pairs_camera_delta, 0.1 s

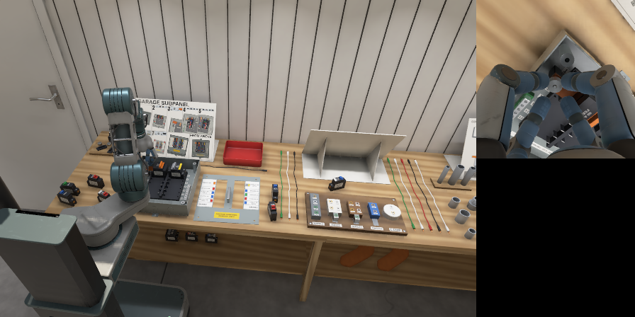R -446 16 1600, -1 76 65, 98 12 -13, 27, tips 0 -24 157, 23 0 157, 0 22 157, -22 0 156. Base. Camera 1939, 1 -76 -65

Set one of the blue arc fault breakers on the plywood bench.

position x=+1 y=-3 z=-3 rotation rx=-0.1 ry=+0.0 rz=+0.1 grip=+6 thumb thumb_x=+0 thumb_y=-2 thumb_z=+0 index index_x=+4 index_y=+0 index_z=+1 middle middle_x=+0 middle_y=+4 middle_z=+1 ring ring_x=-4 ring_y=+0 ring_z=+1 | base forward=+0 left=+0 turn_left=+0.0
